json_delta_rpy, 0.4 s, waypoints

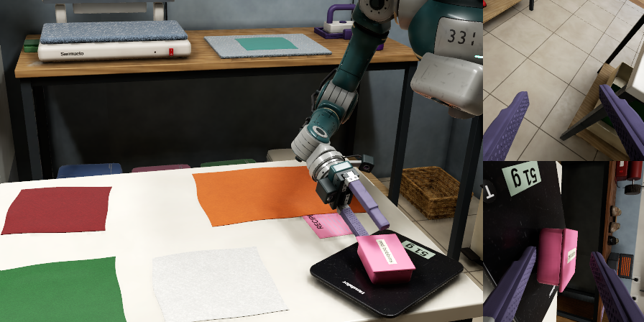R 367 -56 62, 49 79 -38, 32 25 91, 61. L 311 336 98, 70 -33 -63, -18 -94 30, 80. Camera 1247 196 578, -79 -46 -40, -51 86 2

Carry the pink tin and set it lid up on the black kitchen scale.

{"right": {"position": {"x": -30.6, "y": -23.7, "z": 28.3}, "rotation": {"roll": -0.2, "pitch": -0.4, "yaw": 0.1}}, "left": {"position": {"x": 0.2, "y": -0.3, "z": -0.2}}}
